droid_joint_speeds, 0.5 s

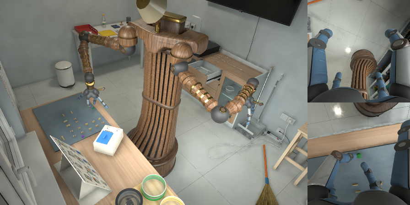R joints 87 91 -127 137 61 -65 39, 376 -406 56, 1 -1 -100, 95 30 1, 27, tips 0 -23 179, 141 0 162, 0 23 179, -146 0 157. L joints 62 76 87 115 -79 -99 53, -152 713 211, 0 0 -100, 66 75 0, 195, tips 0 110 179, 110 0 179, 0 -110 179, -110 0 179. Torso joints 347. Base. Camera 1322 836 1279, -66 -42 -62, -57 82 6

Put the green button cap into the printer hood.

[0.00, -0.02, -0.02, -0.02, -0.02, 0.01, -0.01, 0.86, 0.000, 0.000, 0.000, -0.002, 0.000, 0.002, 0.000, 0.000, 0.000, 0.000, 0.000, 0.000, 0.00, 0.00, 0.00, 0.00, 0.00, 0.00, 0.00, 0.00, 0.000, 0.000, 0.000, 0.000, 0.000, 0.000, 0.000, 0.000, 0.000, 0.000, 0.000, 0.000, 0.000, 0.000, 0.000, 0.000]
